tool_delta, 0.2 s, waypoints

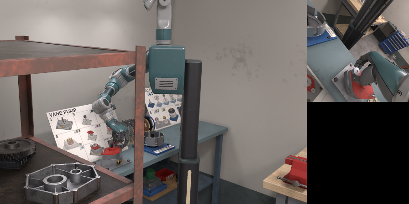R -156 612 1637, -2 100 0, 93 1 -36, 25, tips 15 27 125, 23 66 126, 7 67 126, -10 40 66, -22 39 60. Base. Camera 706, 1 23 97, 100 -3 0

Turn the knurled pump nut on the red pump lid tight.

R499501500499501458492t500501500i500494500m500494500l500500500 B500500500
